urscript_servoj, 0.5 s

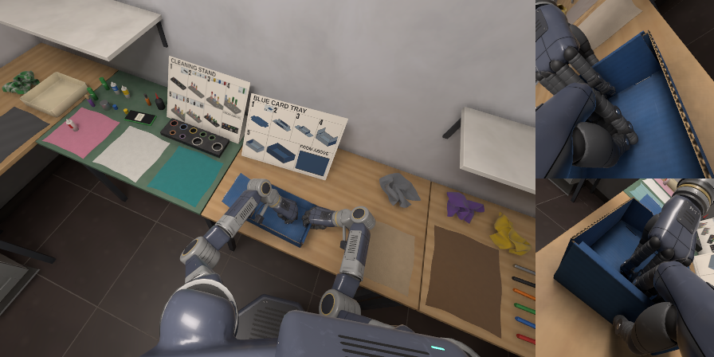R joints -36 30 49 70 24 -91 -91, 483 -24 26, 2 15 -99, 13 98 15, 5, tips 16 43 121, 20 64 126, 5 63 125, -13 62 121, -28 61 109. L joints 31 40 -62 63 74 -75 -80, 488 77 16, 1 -7 -100, 6 100 -6, 0, tips 13 -51 120, 21 -47 123, 3 -51 124, -12 -54 122, -28 -56 109. Torso joints 599. Base. Camera 96 121 1004, 50 7 -86, 22 -98 5
servoj([-0.6351, 0.5194, 0.8557, 1.2229, 0.4170, -1.5927, -1.5851]) # right
rq_move(240) # right
set_thumb([0.016, 0.043, 0.121]) # right
set_index([0.020, 0.064, 0.126]) # right
set_middle([0.005, 0.063, 0.125]) # right
set_ring([-0.013, 0.062, 0.121]) # right
set_little([-0.028, 0.061, 0.109]) # right
servoj([0.5381, 0.6982, -1.0762, 1.0959, 1.3001, -1.3044, -1.3955]) # left
rq_move(255) # left
set_thumb([0.013, -0.051, 0.120]) # left
set_index([0.021, -0.047, 0.123]) # left
set_middle([0.003, -0.051, 0.124]) # left
set_ring([-0.012, -0.054, 0.122]) # left
set_little([-0.028, -0.056, 0.109]) # left
set_torso([0.599])
set_base([0.000, 0.000, 0.0000])

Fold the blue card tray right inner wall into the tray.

servoj([-0.6447, 0.5168, 0.8515, 1.2258, 0.3925, -1.5747, -1.5534]) # right
rq_move(228) # right
set_thumb([0.017, 0.042, 0.121]) # right
set_index([0.020, 0.066, 0.126]) # right
set_middle([0.004, 0.065, 0.125]) # right
set_ring([-0.013, 0.064, 0.121]) # right
set_little([-0.028, 0.064, 0.109]) # right
servoj([0.5136, 0.6879, -1.0706, 1.0326, 1.3042, -1.2772, -1.4424]) # left
set_thumb([0.015, -0.040, 0.124]) # left
set_index([0.021, -0.054, 0.125]) # left
set_middle([0.004, -0.054, 0.125]) # left
set_base([0.000, 0.000, 0.0007])
